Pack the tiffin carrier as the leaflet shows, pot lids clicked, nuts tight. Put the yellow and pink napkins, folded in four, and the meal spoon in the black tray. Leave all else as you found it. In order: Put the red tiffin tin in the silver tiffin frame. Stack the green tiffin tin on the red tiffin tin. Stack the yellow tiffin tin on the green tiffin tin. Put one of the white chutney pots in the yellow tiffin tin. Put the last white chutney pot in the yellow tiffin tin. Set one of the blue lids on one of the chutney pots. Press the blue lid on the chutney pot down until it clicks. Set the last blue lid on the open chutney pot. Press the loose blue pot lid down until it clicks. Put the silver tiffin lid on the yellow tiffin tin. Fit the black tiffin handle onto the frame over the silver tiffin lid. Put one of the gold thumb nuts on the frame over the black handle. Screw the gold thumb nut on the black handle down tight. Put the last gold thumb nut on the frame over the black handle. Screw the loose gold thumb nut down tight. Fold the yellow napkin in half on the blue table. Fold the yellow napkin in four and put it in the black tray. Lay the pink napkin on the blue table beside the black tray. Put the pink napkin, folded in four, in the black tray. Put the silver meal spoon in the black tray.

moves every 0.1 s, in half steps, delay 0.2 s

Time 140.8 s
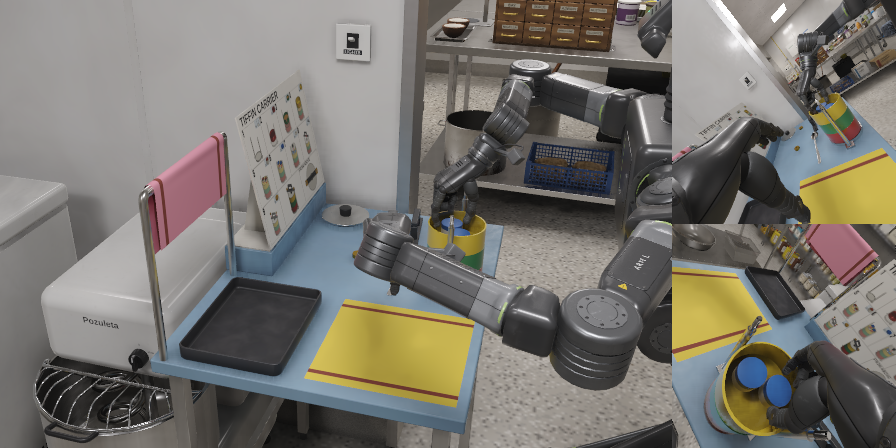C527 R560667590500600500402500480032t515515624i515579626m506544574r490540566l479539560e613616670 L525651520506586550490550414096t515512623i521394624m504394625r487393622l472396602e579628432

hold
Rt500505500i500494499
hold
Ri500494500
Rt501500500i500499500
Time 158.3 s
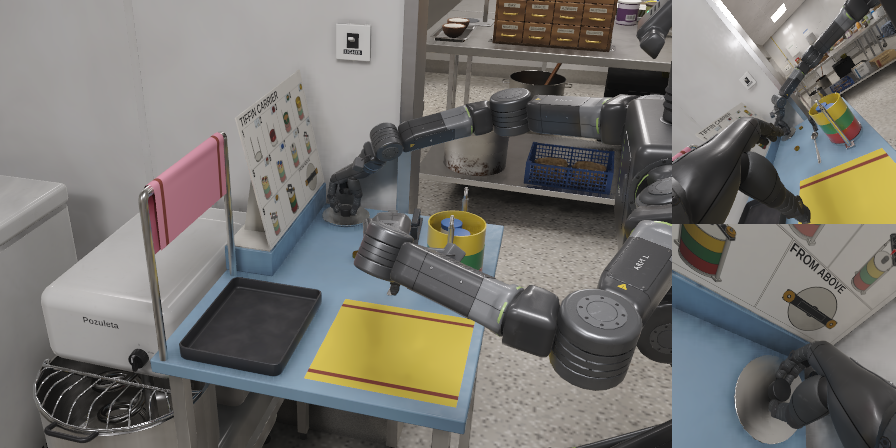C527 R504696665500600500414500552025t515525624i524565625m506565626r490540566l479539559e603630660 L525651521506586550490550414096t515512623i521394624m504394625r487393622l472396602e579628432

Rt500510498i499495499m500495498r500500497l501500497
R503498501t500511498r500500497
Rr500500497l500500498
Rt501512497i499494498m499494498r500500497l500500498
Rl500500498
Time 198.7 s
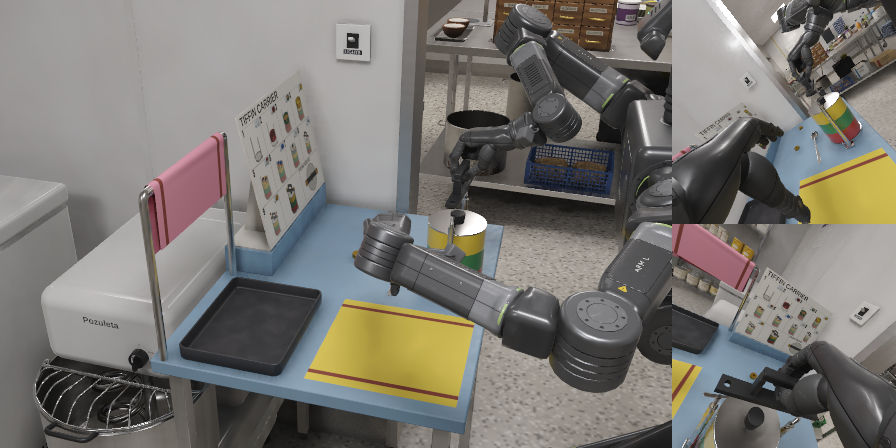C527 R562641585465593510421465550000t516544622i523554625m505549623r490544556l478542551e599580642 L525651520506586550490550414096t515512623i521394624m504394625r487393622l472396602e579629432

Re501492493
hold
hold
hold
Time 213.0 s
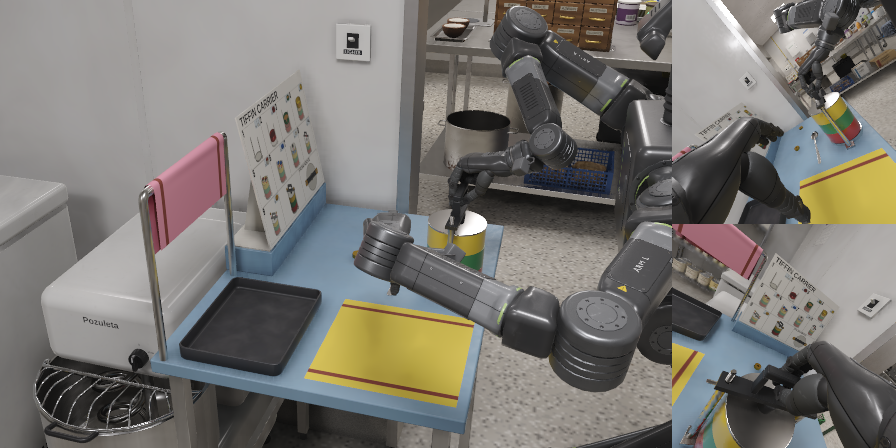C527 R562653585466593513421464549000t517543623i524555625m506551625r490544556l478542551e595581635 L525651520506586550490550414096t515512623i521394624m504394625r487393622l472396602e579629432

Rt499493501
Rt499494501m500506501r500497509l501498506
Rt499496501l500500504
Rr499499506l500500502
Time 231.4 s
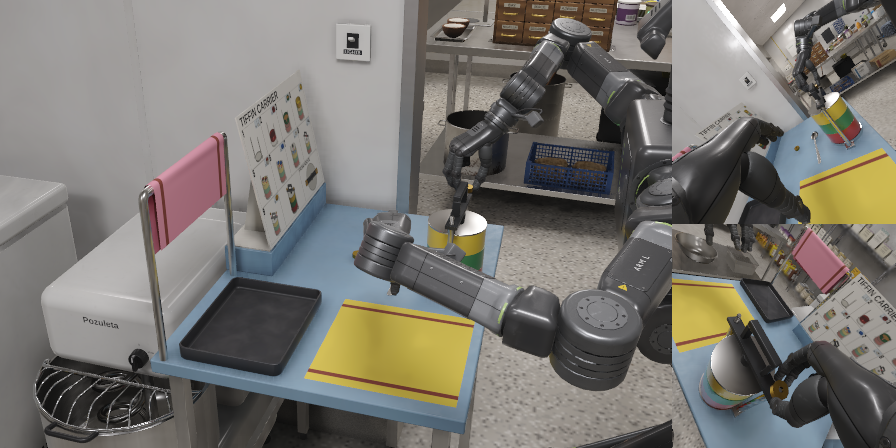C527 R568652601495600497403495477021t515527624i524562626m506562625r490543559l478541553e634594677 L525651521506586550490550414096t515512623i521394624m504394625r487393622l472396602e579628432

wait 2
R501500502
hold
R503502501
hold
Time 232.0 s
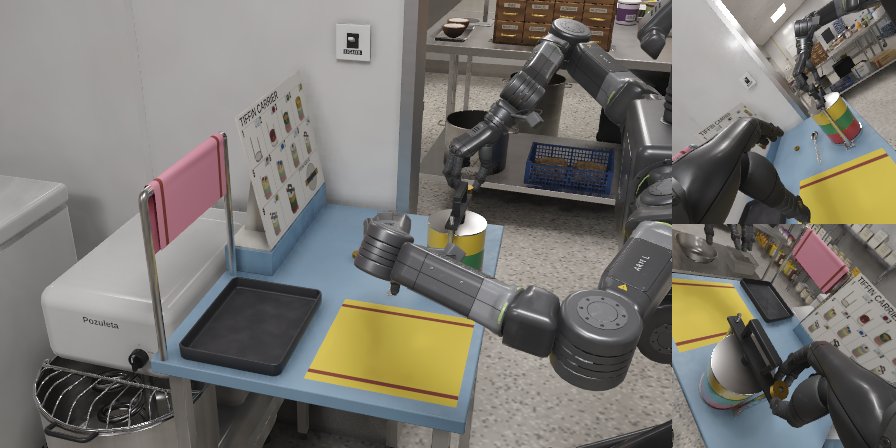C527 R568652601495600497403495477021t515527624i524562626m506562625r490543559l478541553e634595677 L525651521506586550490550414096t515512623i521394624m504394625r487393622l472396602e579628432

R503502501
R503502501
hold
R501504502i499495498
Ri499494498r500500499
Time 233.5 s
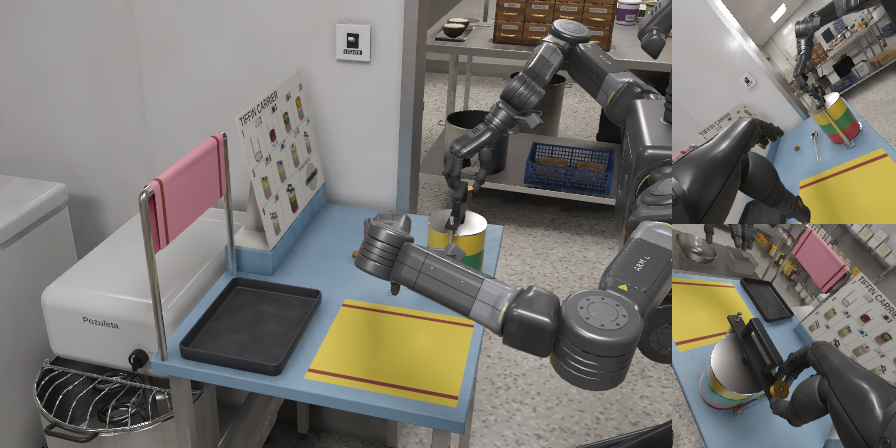C527 R568653601495600497403495477019t515528624i524562626m506562625r490543556l478542551e633595677 L525651521506586550490550414096t515512623i521394624m504394625r487393622l472396602e579628432

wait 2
R503500501499510503500
R501500502499518503500
R500500500500528500500
R501500502500534500500
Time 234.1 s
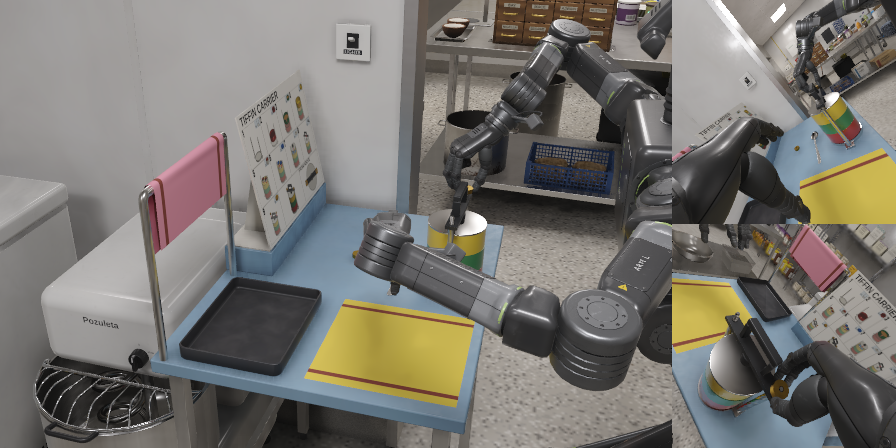C527 R568653601494600497402494483019t514528624i525561625m506562625r490543556l478542551e633595677 L525650521506586550490550414096t515512623i521394624m504394625r487393622l472396602e579628432

R501500502500536500500
R501500502500536500500
R501500502500538500500e463476472
R501500502500538500500t504517495i497490497m499492497
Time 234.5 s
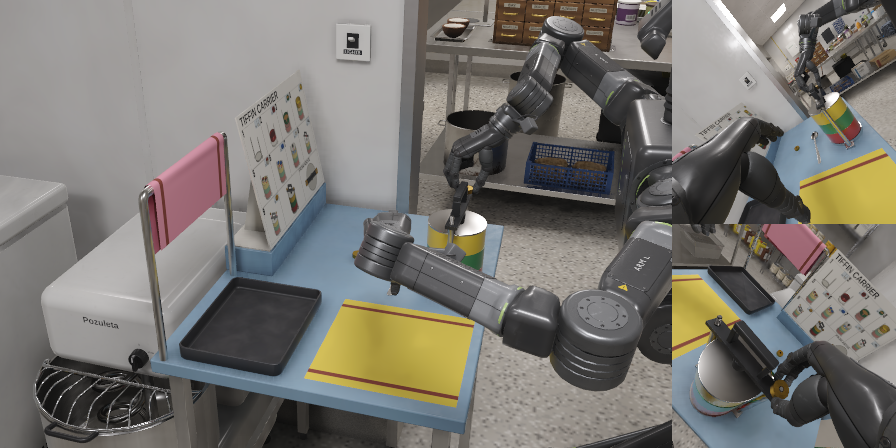C527 R568653601494600498400494508019t514528624i525561625m506562625r490543556l478542551e626592673 L525650520506586550490550414096t515512623i521394624m504394625r487393622l472396602e579628432

R501500502500536500500
R501500502500536500500
R503500501500536500500
R503500501502538499500
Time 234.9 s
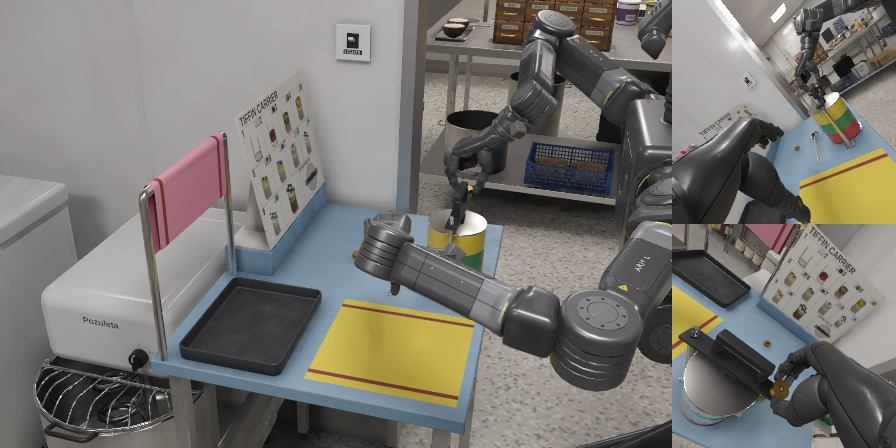C527 R568653601494600500406494534019t514527624i524562625m506561625r490543556l478542551e619588667 L525651520506586550490550414096t515512623i521394624m504394625r487393622l472396602e579628432

R503500501502536499500
R503500501500536500500
R503502503500536500500
R503502503500536500500
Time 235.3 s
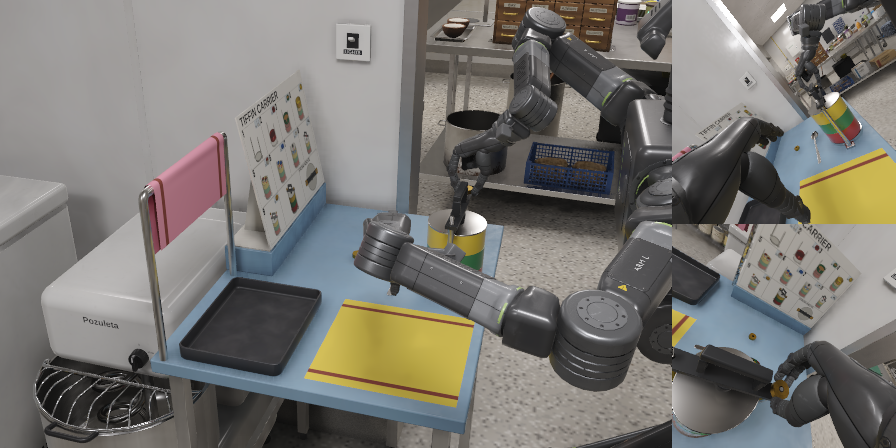C527 R568653601494600502418494558019t515528624i524562626m506561625r490543556l478542551e611585660 L525651520506586550490550414096t515512623i521394624m504394625r487393622l472396602e579628432

R503500501500536500500e473488465
R501500502500538500500
R503502501500538500500e479480463
R503502501500536500500e485468458
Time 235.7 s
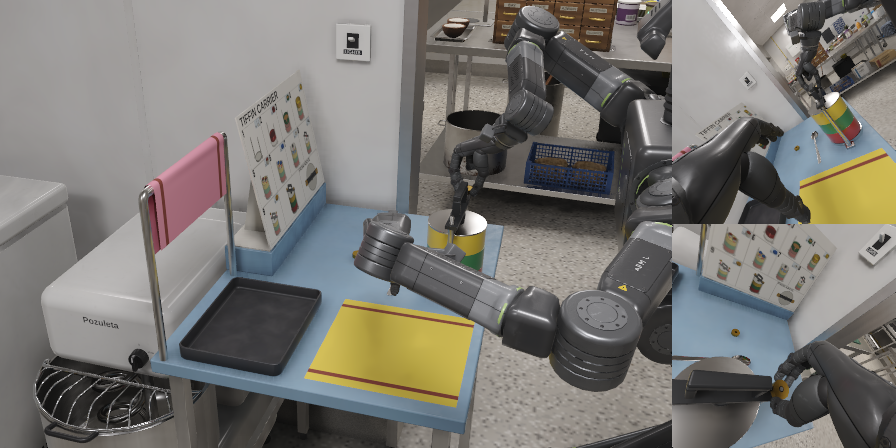C527 R568653602494600503437494577019t515527624i524562626m506561625r490543556l478542551e606583653 L525651520506586550490550414096t515512623i521394624m504394625r487393622l472396602e579629432

R503500501500536500500e489464457
R503500501500536500500e490468459
R503502501499528498500t503515497m500494498
R503500501499520498500t503516496i498489496
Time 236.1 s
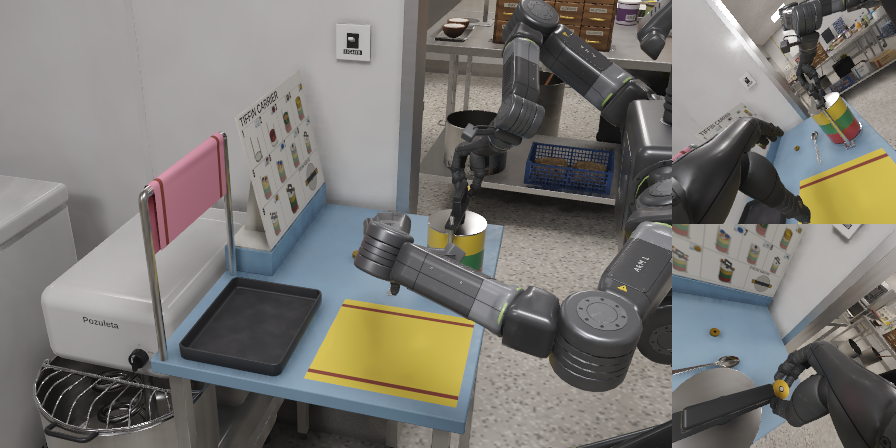C527 R568653602495600505459494591019t515527624i524562626m506561625r490543556l478542551e603577645 L525650520506586550490550414096t515512623i521394624m504394625r487393622l472396602e579628432

R503500503500512500500t504517495m500493497
hold
hold
Rt502513497i498491497m500495498
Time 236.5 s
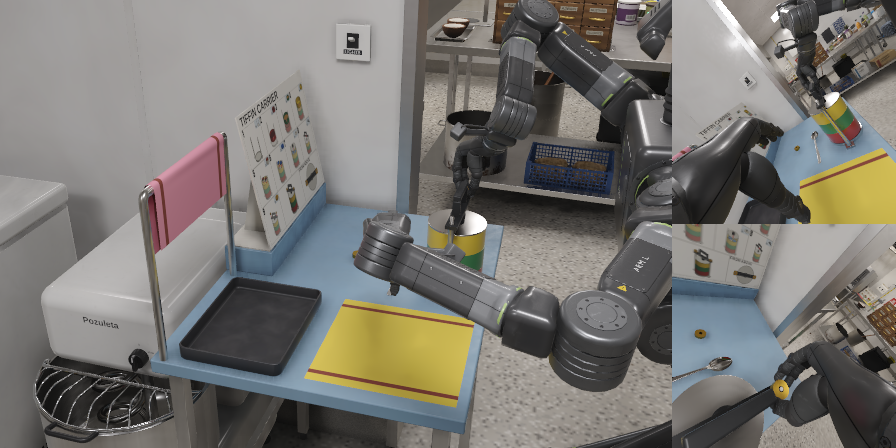C527 R568653602496600505469494595019t515527624i524562625m506561625r490543556l478542551e602576643 L525651520506586550490550414096t515512623i521394624m504394625r487393622l472396602e579629432

Rt500504499i499497499m500498499
Rt500499500i500501500m500501500
Rt500499500i500501500m500501500
Rt500498500i500502500m500502500
Rt500498500i500502500m500503500
Rt500496500i500504500m500504500
Rt500498500i500504500m500504500r500499501l500500501
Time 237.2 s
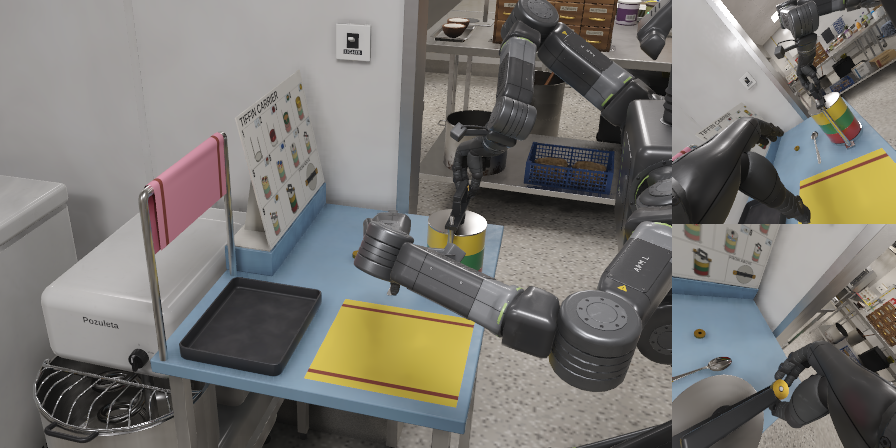C527 R568653602496600505469494595025t515524624i524564626m506564625r490543556l478542551e602576643 L525651520506586550490550414096t515512623i521394624m504394625r487393622l472396602e579629432

Rt500501500m500504500r500498503l501498503
Ri500502500r500497505l501497504
Rr500498506l500499503
Rr500500504l500499502
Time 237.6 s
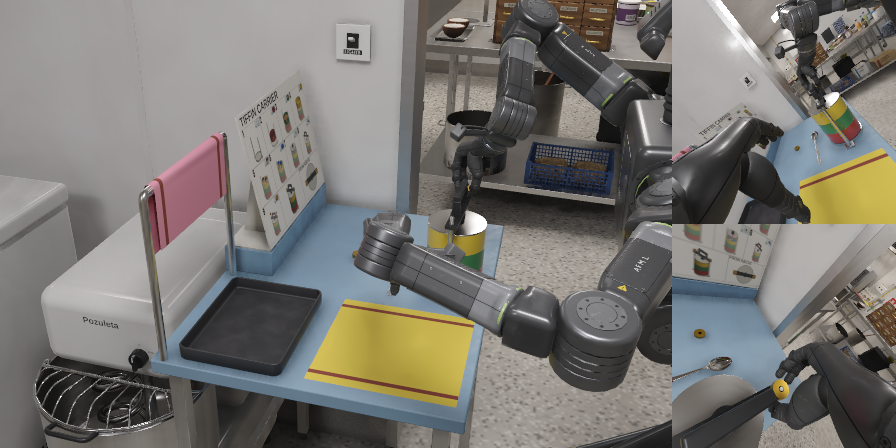C527 R568653602496600505469494595030t515524624i524568626m506568625r490541559l479540553e602576643 L525651520506586550490550414096t515512623i521394624m504394625r487393622l472396602e579629432

Rr500500504l500500502
Rr500500502
Rr500500502l501500502
Rr500500502
R501498502497500497500l500500502
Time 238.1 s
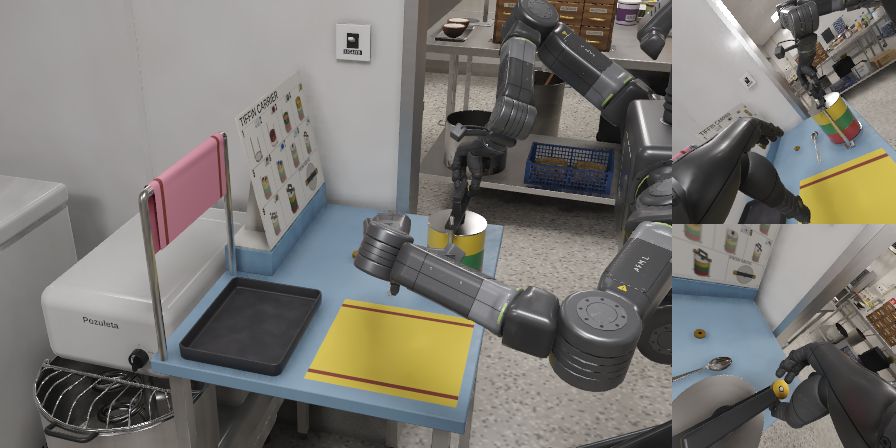C527 R568653602496600505469494595030t515524624i524569626m506569625r490540565l479539557e602576643 L525651520506586550490550414096t515512623i521394624m504394625r487393622l472396602e579629432

R501496502491500493500l500500502
R501496504491500493500
hold
hold
hold
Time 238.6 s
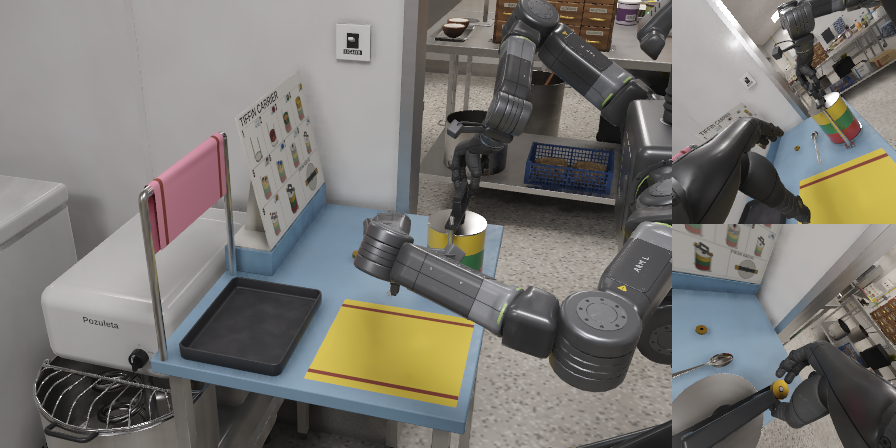C527 R568653602500600500468500595030t515524624i524569626m506569625r490540566l479539559e603577645 L525651521506586550490550414096t515512623i521394624m504394625r487393622l472396602e579629432

R500498500498464501500e518496519
R501500502498426501500
R503498503500400500500
R503498501500390500500e568524583
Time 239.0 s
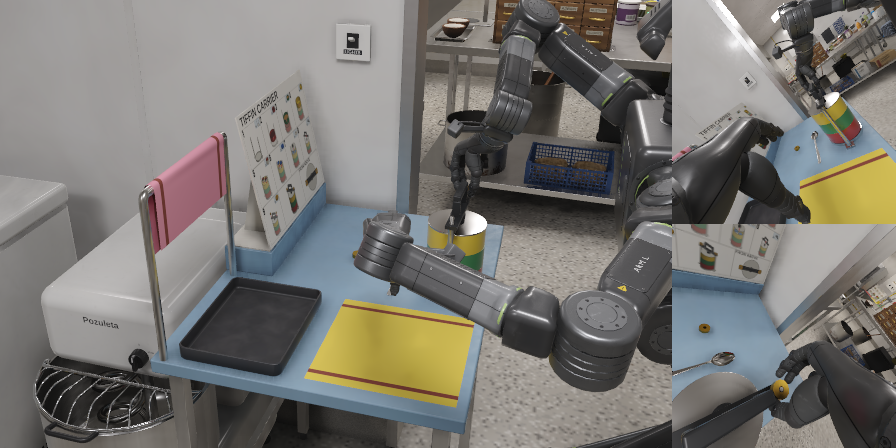C527 R568653601500600500453500588030t515524624i524569626m506569625r490540566l479539559e607577650 L525651520506586550490550414096t515512623i521394624m504394625r487393622l472396602e579629432

R502498499500388500500
R502498499501388502500
R502498499499394503500e585548573
R502498499498408501500
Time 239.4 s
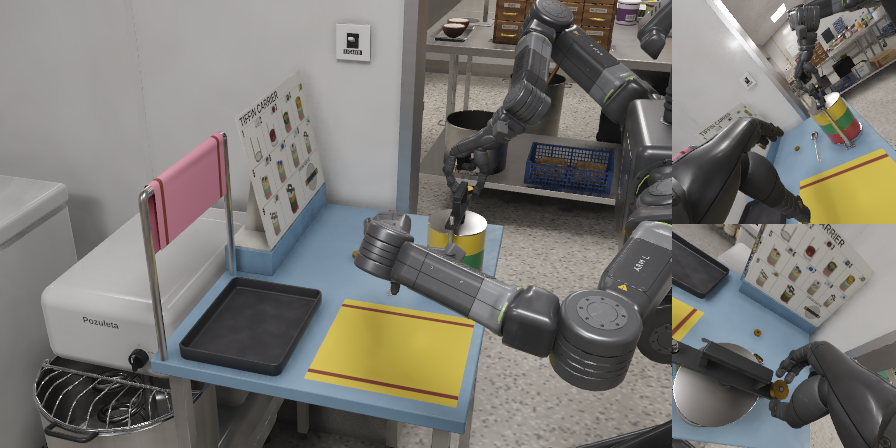C527 R568653601501600500404501530030t515524624i524569626m506569625r490540566l479539559e622585667 L525650521505586550490550414096t515512623i521394624m504394625r487393622l472396602e579628432

R501498502498446501500
R501498502498480501500
hold
Rt500503500i500496500m501498500
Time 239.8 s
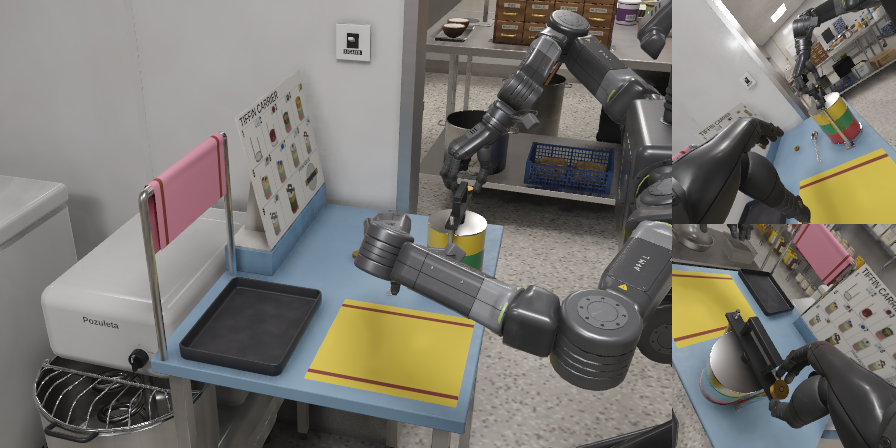C527 R568653601500600500403500477030t515524624i524569626m506569625r490540566l479539559e632590675 L525650521506586550490550414096t515512623i521394624m504394625r487393622l472396602e579629432

Rt500505500i500494500m501495500
Rt500505500i500494500
Rt500499500i500494500m500495500
Rt500499500m500495500
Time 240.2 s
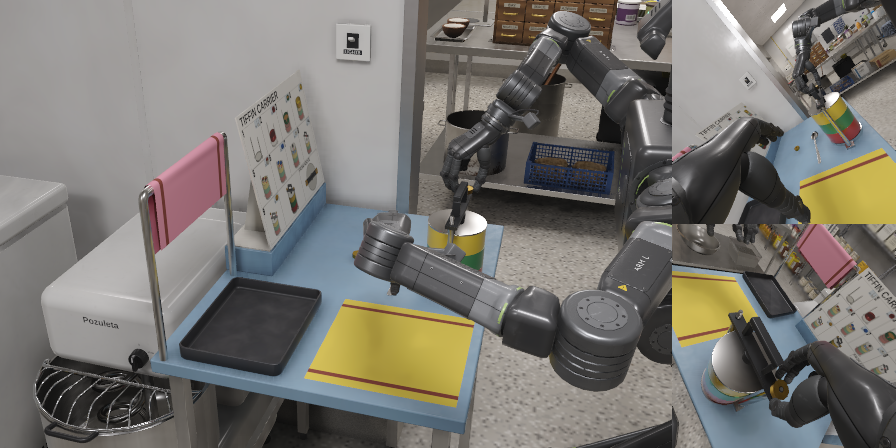C527 R568653601500600500403500477024t515526625i524565626m507566625r490540566l479539559e632590675 L525650520506586550490550414096t515512623i521394624m504394625r487393622l472396602e579628432

Rt500503499i499498499m500499500
Rt501511498i499496499m499498499r500500499l500500499
Rt501518496i499494498m499496498r500500497l500500497
R503498501500504500500t502520494i499491497m499493497l501500497
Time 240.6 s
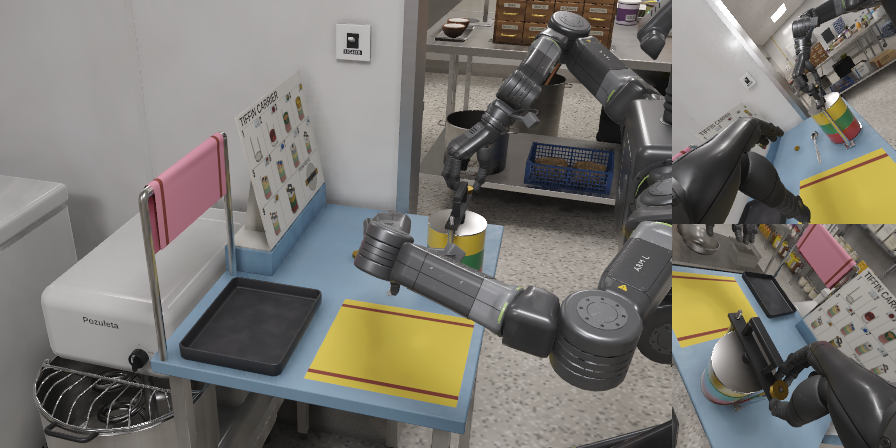C527 R568653601500600500403500477022t515525625i524562626m507563626r490540566l479539559e632590675 L525651520506586550490550414096t515512623i521394624m504394625r487393622l472396602e579628432

R501500502500526500500t501513497i499493498m500496498r500500497
R501500502500552500500t502512497r500500497l501501498
R501498502500576500500r500500497l500501498e445460453
R501498502502588499500r500500497l500500498
